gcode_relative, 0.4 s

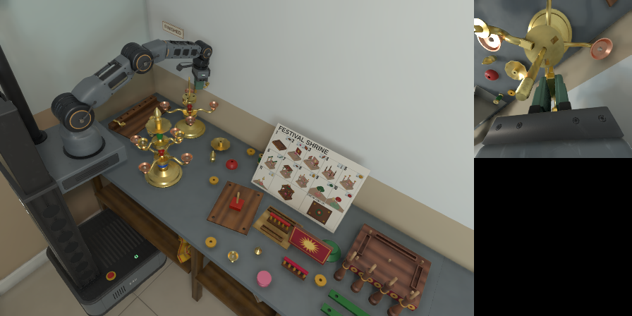R 666 -14 1021, -8 4 -100, 42 91 0, 11. Base. Camera -260 -1022 1879, 57 43 -70, 67 -73 9

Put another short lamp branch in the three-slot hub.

G91 G1 X-11.0 Y-1.9 Z-7.4 A-0.2 B-0.4 C-0.5 S8.1
